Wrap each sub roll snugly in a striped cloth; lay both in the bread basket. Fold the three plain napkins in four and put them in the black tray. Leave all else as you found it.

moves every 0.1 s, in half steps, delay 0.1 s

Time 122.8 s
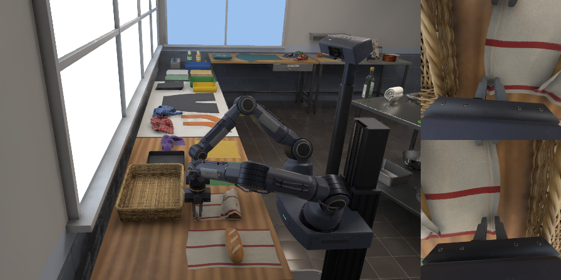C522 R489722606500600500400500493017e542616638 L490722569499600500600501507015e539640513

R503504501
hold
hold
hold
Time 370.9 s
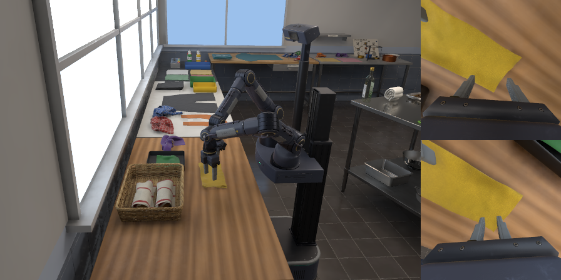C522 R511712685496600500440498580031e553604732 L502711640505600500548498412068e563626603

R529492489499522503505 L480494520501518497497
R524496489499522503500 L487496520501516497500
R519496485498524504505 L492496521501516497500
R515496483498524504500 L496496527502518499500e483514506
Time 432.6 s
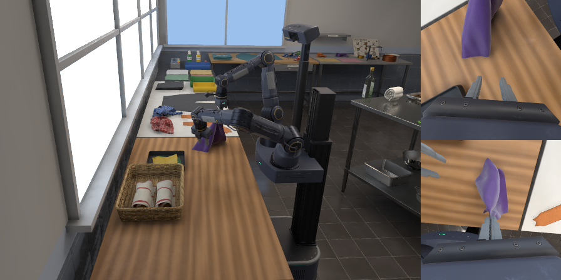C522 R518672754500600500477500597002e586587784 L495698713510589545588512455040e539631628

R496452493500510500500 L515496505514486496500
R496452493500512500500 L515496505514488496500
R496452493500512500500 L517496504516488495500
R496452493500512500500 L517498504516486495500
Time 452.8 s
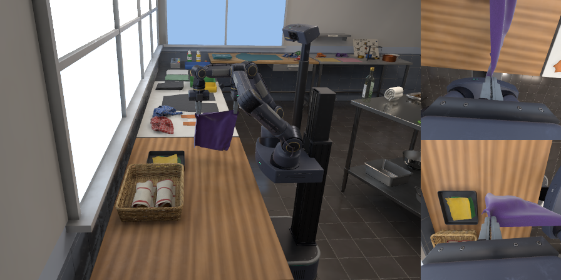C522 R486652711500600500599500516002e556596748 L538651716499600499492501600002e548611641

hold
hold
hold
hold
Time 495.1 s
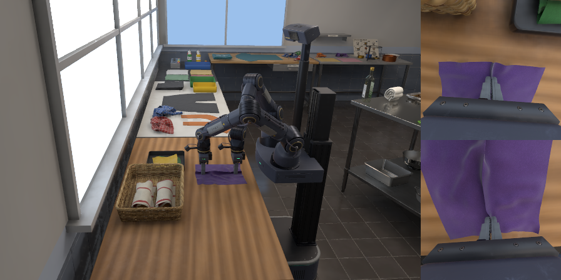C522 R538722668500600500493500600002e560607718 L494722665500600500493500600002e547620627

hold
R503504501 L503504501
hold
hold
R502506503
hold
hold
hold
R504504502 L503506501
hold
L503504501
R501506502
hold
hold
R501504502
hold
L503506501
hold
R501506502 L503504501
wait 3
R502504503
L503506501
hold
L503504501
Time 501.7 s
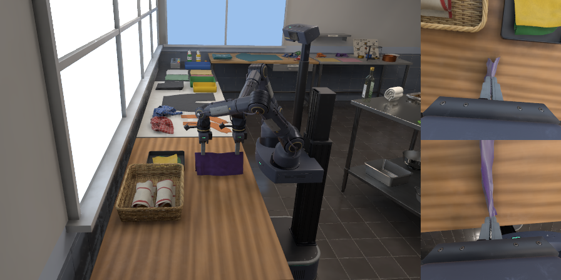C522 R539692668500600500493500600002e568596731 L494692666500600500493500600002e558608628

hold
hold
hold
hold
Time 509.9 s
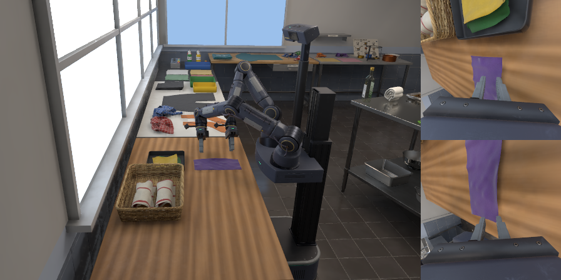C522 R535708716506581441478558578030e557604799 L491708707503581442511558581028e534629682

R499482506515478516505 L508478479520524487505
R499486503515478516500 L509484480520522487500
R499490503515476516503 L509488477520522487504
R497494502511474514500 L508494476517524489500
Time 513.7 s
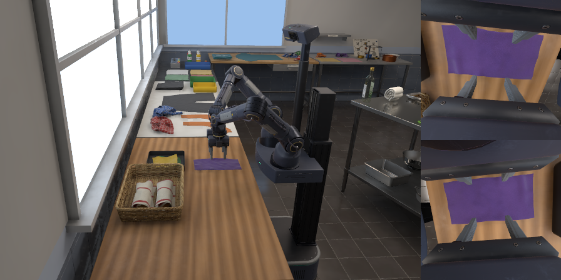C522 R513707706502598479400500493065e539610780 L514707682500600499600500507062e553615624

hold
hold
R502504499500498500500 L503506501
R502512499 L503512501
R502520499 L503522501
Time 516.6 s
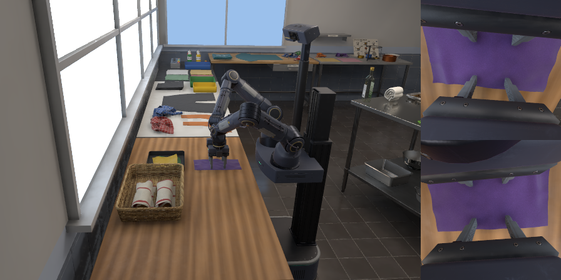C522 R513722705502598479400500490064e533617776 L515722683500600500600500509061e547622625

L503504501500500500500
hold
R501504502500500500493 L503504501500500500493
hold
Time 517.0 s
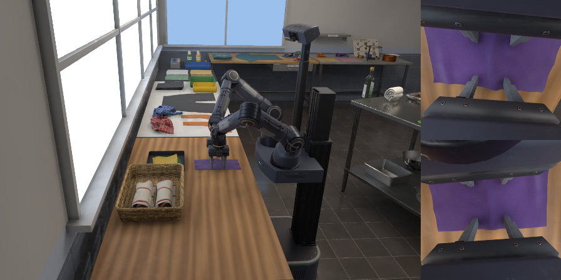C522 R513722705502598478400500490058e533617776 L515722683500600500600500509051e547622625

hold
hold
hold
hold
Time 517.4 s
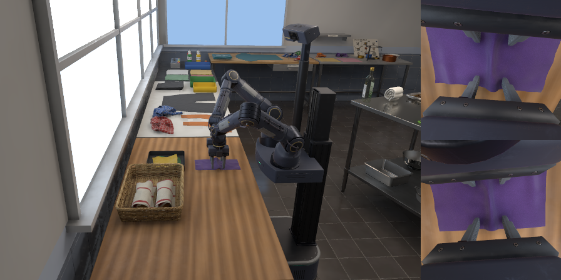C522 R512722705502598478400500490051e533617776 L515722683500600500600500509051e547622625

R503506501500500500493 L502504499500500500492
hold
R503504501
hold
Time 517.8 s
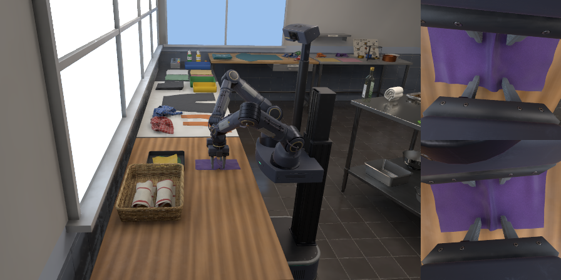C522 R513722705502598478400500490044e533617776 L515722683500600500600500509051e547622625

hold
hold
R503506501500500500492 L503504501500500500493
hold
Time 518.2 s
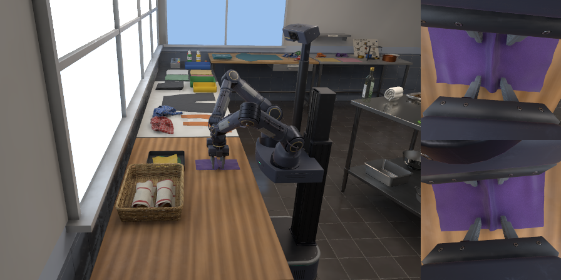C522 R513722705502598478400500490044e533617776 L515722683500600500600500509037e547622625

R501504502
hold
L502506499
R503506501
R503506501501500502493 L502504499500500500493
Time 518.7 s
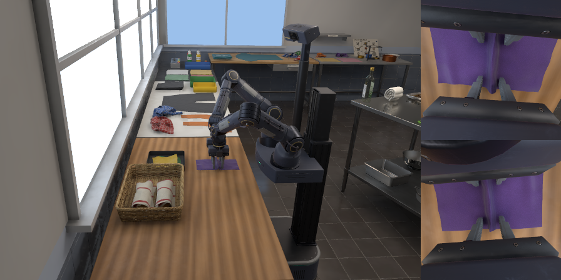C522 R512722705502598478400500490036e533617776 L515722683500600500600500509037e547622625

hold
R501504502500500500500 L503504501500500500493
hold
hold
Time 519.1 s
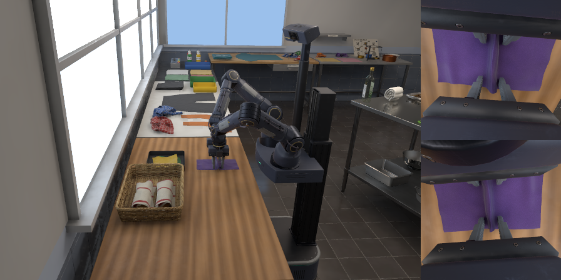C522 R513722705502598478401500490030e533617776 L515722683500600500600500509030e547622625

L502504499
R501506502500500500493 L502504499500500500492
hold
hold
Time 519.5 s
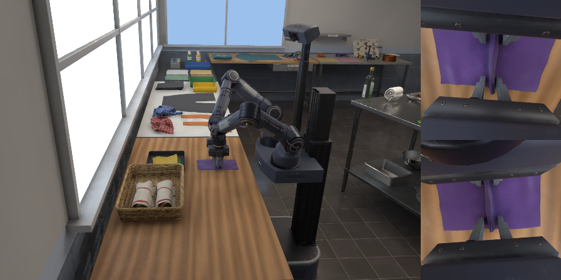C522 R513722705502598478401500490030e533617776 L515722683500600500600500509023e547622625

R501504502500500500504
hold
hold
R503506501501500502493 L502506499500500500493
hold
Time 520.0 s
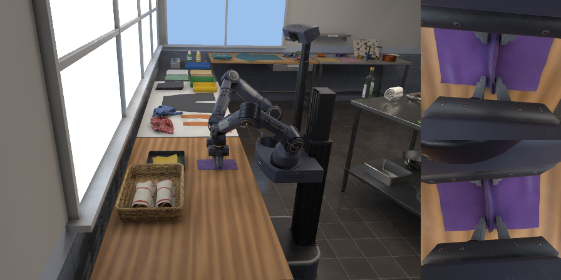C522 R512722705502598478401500490023e533617776 L515722683500600500600500509023e547622625

R503504501500500500492 L502504499
hold
hold
hold
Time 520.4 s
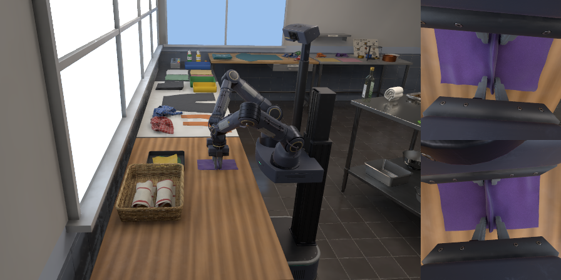C522 R513722705502598478401499490016e533617776 L515722683500600500600500509016e547622625

R503506501500502500493 L503504501500500500492
hold
R501504502
hold
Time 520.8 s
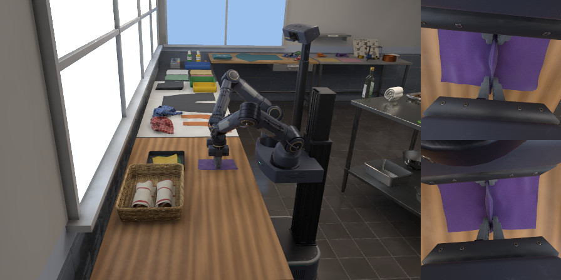C522 R513722705501598478400499491008e533616776 L515722683500600500600500509007e547621625

R501506502500500500495 L503506501500500500495
hold
L502504499
R501504502
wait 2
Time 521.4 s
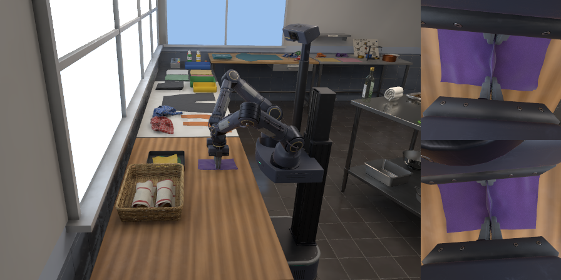C522 R513722705501598478400499491003e533616776 L515722683500600500600500509003e547621625

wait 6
R503502501 L503502501
hold
R501500502 L502500499
R501496502 L502496499
R503492501 L503492501
R503486501 L503486501
R502480499 L503480501
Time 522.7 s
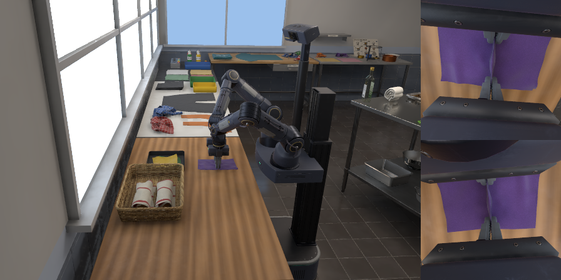C522 R513721705502598478400499491003e534616776 L515721683500600500600500509003e548620625

R502478499 L503478501
R503476501 L500476500
R501474502 L502474499
R500478500 L503476501
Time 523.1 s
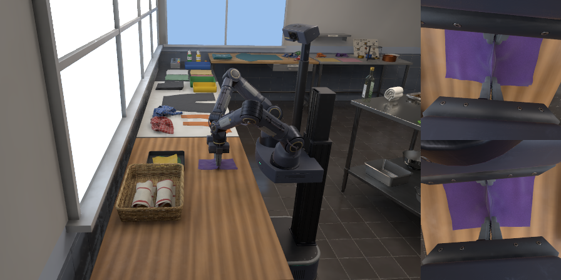C522 R513716705501598478400499491003e536613777 L515716683500600500600500509003e550618624

R502482499 L503482501
R503488501 L500488500
R501492502 L500492500
hold
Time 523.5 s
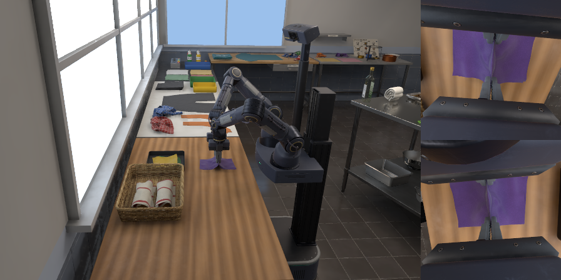C522 R513713705501598478400499491003e537612778 L515713683500600500600500509003e551616624

hold
hold
R503492501 L503492501
R503482501 L503484501
R503472501 L503472501
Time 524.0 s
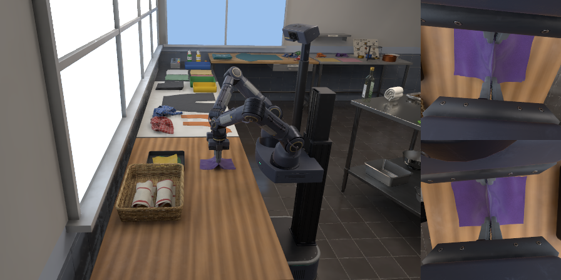C522 R512711705501598478400499491003e538611779 L515712683500600500600500509003e552616624

R503464501 L503464501
R502456499 L503456501
R503452501 L501452502
R500446500 L501446502e518486495
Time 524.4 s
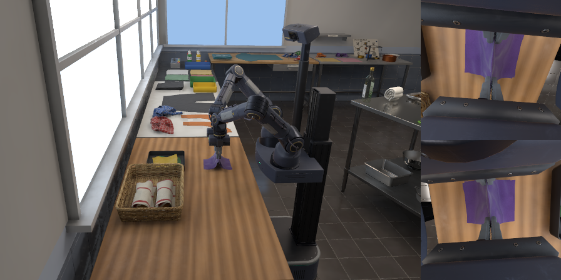C522 R513703705501598478400499491003e542608780 L515704683500600500600500509003e556612624

R500446500 L500446500
R500446500 L499446498
R497448499 L496448500
R493454500501500502500 L493452500501500502500
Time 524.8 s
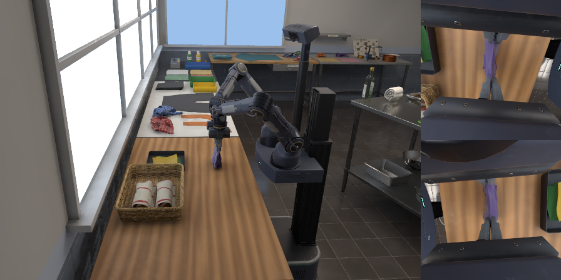C522 R512692705501598478400499491003e546605782 L514692683500600500600500509003e560608624

R486460500500500504500 L486460500500498504500
R471466499498500508500 L470468498499500510500
R457472499499500513500 L457474499499500513500
R447480498500500514500 L447480498500500514500
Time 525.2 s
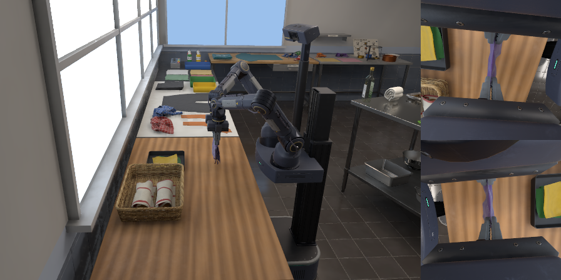C522 R507684704497597478401495490003e547603782 L509684682495600500599505509003e562607625

R446488497500500514500 L446486497498500515500
R446492497498500515500 L446492497498500515500
R447492498499500517500 L447494498498500515500e481514503
R448494500499500517500 L446494501499502517500
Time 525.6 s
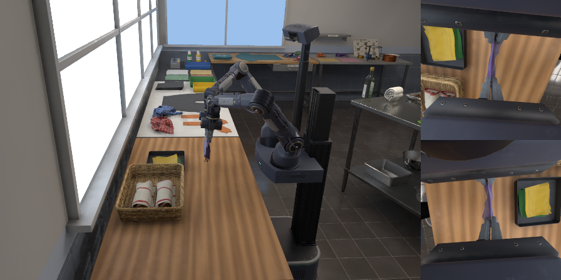C522 R496682704487597477402485490003e545604780 L498682682485599499598515509003e559608626

R447496498499502517500 L447496498499502517500
R447496498497502518500e485512498 L447496498499500517500
R448496500497500518500e485512498 L445496499497500518500
R446498501497500518500 L446498501498500520500
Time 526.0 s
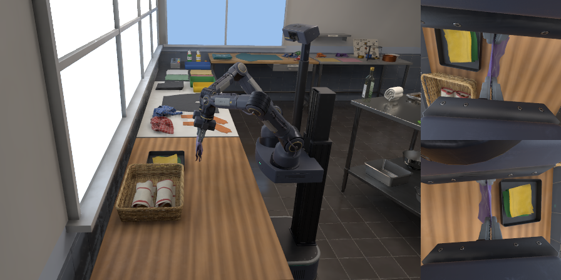C522 R484681703475594477404473491003e543606779 L486681681473596498596527508003e555610628

R446498501498500520500 L446498501498500520500
R446498501500500522500 L448498500498500520500
R446498501498502523500 L448498500498500523500
R446500501497502521500 L446500501498500523500
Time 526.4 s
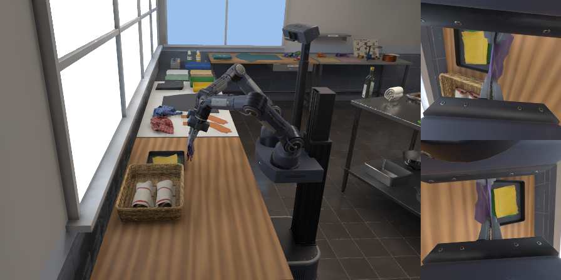C522 R472681703462589476409459492003e541607777 L474681681460592497591540508003e553611630

R448500500497500521500 L446500501498502523500
R446500501500500522500 L446498501498502520500e481518507
R448498500500500522500 L448498500498500520500e480518506
R448498500498500520500 L448500500498500520500
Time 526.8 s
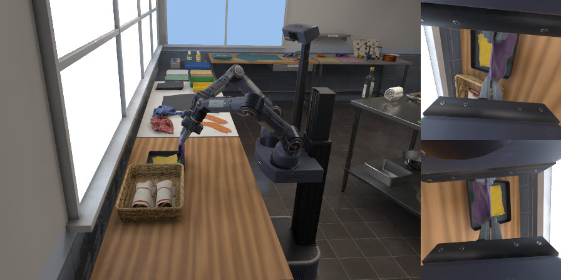C522 R460681703449582475416446493003e539609774 L462681681447584496584554506003e549614632

R449498502497500518500 L448498500498500520500
R449500502497500518500 L448500500499500517500
R451502501498502515500 L450500499500500514500
R450502499499502513500 L450502499500500514500
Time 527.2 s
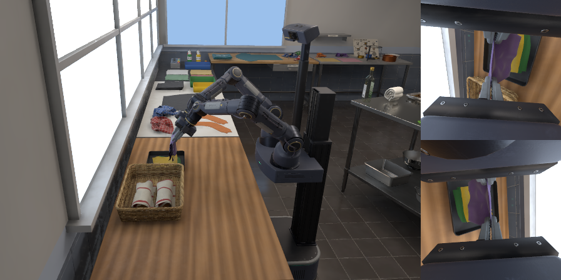C522 R449681703439574473424435494003e536612772 L450682681436577495577564506003e545617634

R450502499499500513500 L451502501500500514500
R450502499500500514500 L450502499499500513500
R451502501500500514500 L450502499499500513500
R450502499499500513500e476532489 L450502499498500515500e475532513
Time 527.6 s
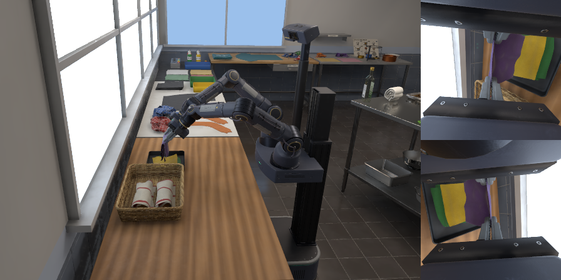C522 R437682703432568473431428494003e532617768 L439683681429570495570571505003e540622638

R450500499499500513500e476536489 L451502498500500514500
R450502499500500512500 L451502498500500512500
R451500498499500510500 L451500498499500510500
R452500500498500508500 L452500500498500508500
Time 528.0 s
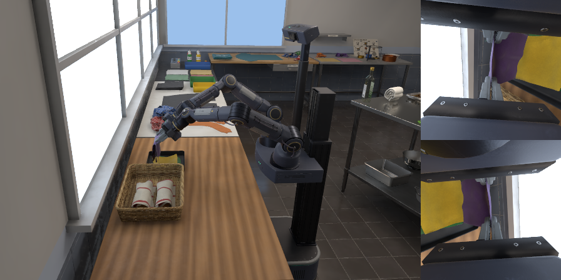C522 R426683702427562473437423494003e527624765 L428684680423564494564577505003e535628641

R452502500500500507500 L451502498499500506500
R453504497500500507500 L451504498500500507500
R455506496499500506500 L455504496500500507500
R460508497499500506500 L459506495499500506500
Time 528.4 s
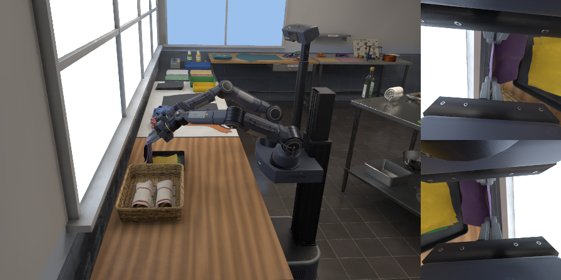C522 R415684702424558472440420495003e522633762 L417685680420560494560580504003e531636646

R466508498499500506500 L466508498499500506500
R475506497499500506500 L476508499
R483504499 L483504499500500504500
L493500500
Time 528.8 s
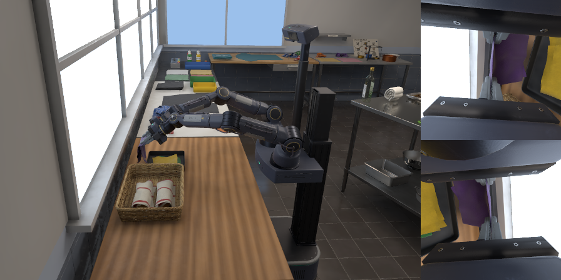C522 R408686701422556472443418495003e519640759 L409686679419558494558582504003e528641650

L500500500
hold
hold
hold
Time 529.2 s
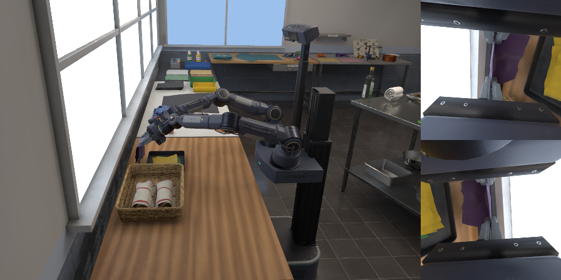C522 R407686701422556472443418495003e519641758 L409687679418557494557582504003e528642650

hold
hold
hold
hold
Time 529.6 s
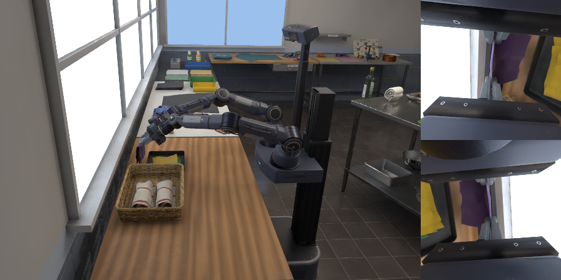C522 R407686701422556472443418495003e519641758 L409687679418557494557582504003e528642650

hold
hold
hold
hold
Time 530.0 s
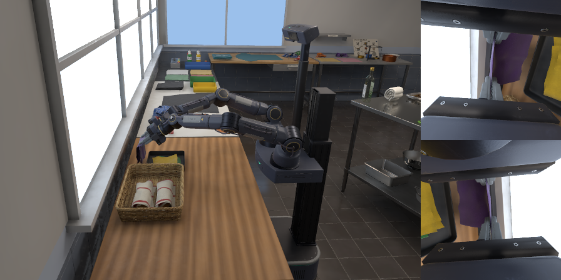C522 R407686701422556472443418495003e519641758 L409687679418557494557582504003e528642650

hold
hold
hold
hold
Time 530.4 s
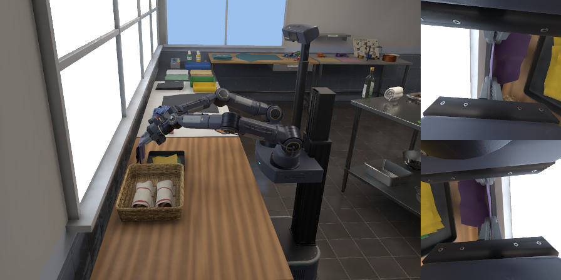C522 R407686701422556472443418495003e519641758 L409687679418557494557582504003e528642650

hold
hold
hold
R506502501 L503502501
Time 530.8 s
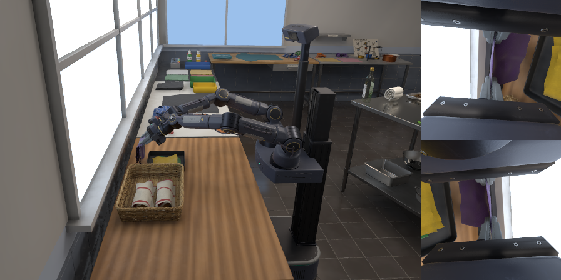C522 R407686701422556472443418495003e519641758 L409687679418557494557582504003e528642650

R506508501 L506508501
R507514503 L507516503
R511520502 L508518502
R513518501 L513518501
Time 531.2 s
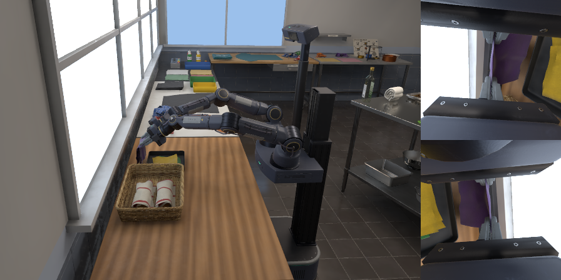C522 R408689701422556472443418495003e519640759 L409689679418557494557582504003e528642650

R517514501 L519512500500500500500
R524508501 L524508501
R530506502502500499500 L528508503501500497500e505492485
R533506500e509478506 L533506503e506490484
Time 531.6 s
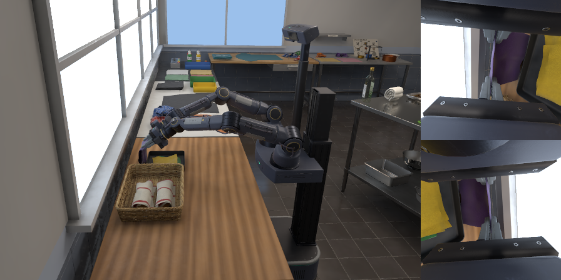C522 R411692702422556472443418495003e521636760 L413692680418557494557582504003e529639647

R533508500501500497500e509478506 L533506500e509486485
R534508502e511478502 L533506500499500498500e509486487
R533506503 L532506501
R532510501501500497500 L533510503501500497500
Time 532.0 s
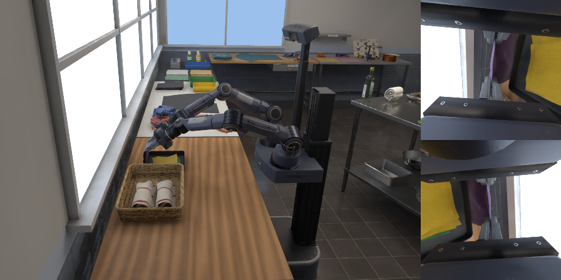C522 R418694702423557472442419495003e524630760 L419694680419559494559581504003e531635644

R529508501 L530510502501500497500
R530512502501500497500 L529512501501500497500
R530512502501500497500 L529510501501500497500
R529512501 L529512501
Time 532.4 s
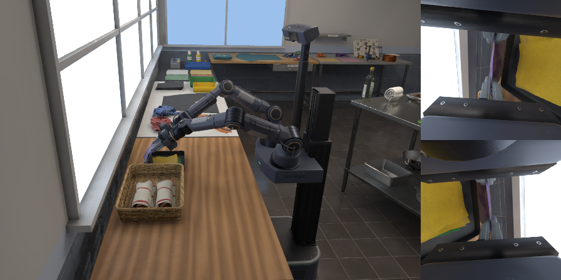C522 R424696702424558472440420495003e526626759 L425697680420560494560580504003e533632642

R530512502501500497500 L527512502499500498500
R530512502 L527512502498500497500
R528514503500500496500 L528512503500500496500
R530516502 L528514503
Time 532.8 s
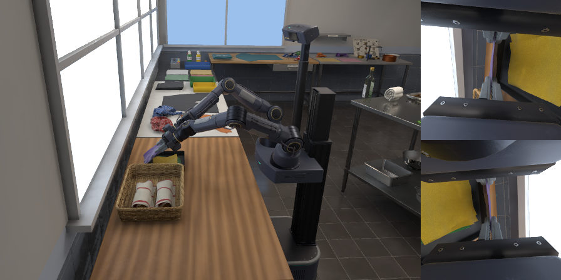C522 R429699703425560472439421494003e528622758 L431700681422562494562579504003e534630641

R527514502501500497500 L527514502501500497500
R524512501501500497500 L524512501
R521512503 L520510502501500497500
R518510503 L515510502
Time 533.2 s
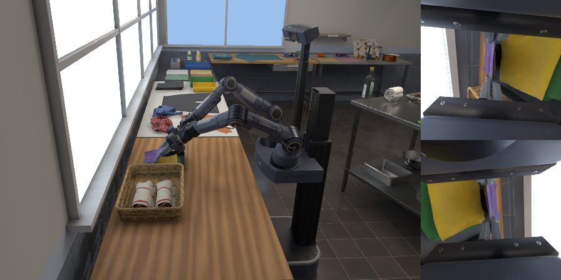C522 R434702703426562473437423494003e529621758 L436703681423563494563577504003e535629640

R513506501499500498500 L511506502
R507504500
L503500501
hold
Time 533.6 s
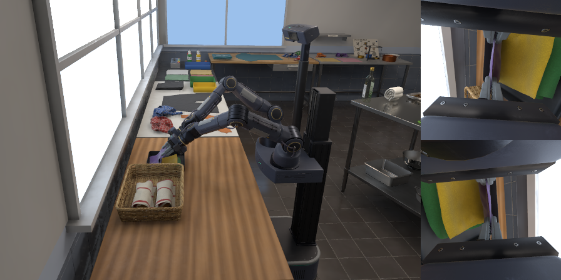C522 R436704703427563472436423495003e529620758 L438704681423564494564577505003e535629639

L503498501
L503498501
R506500501 L506500501
R508504502 L507504500
R510506501 L510506501499500498500
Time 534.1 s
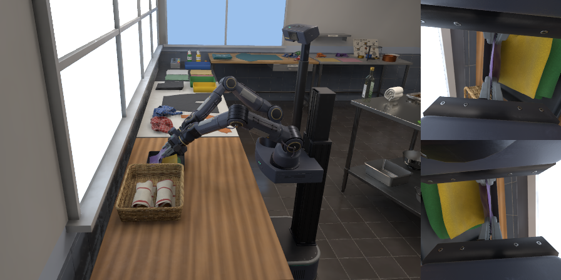C522 R437704703427562472436423495003e529621759 L438705681423564494564577505003e535629639

R513510501 L513508501e497508495
R515512502502500499500 L515510502
R518514503501500497500 L517514501502500499500
R520514502 L519514500
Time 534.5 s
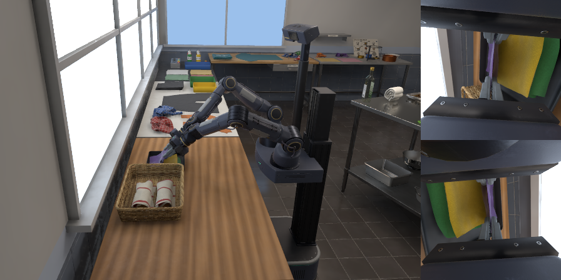C522 R439707703428563473435424494003e529621760 L441707681424565494565576504003e535630638

R520514502 L520514502501500497500
R520512502499500498500 L520512502
R520512502 L520512502
R518510503502500499500 L517510501499500498500
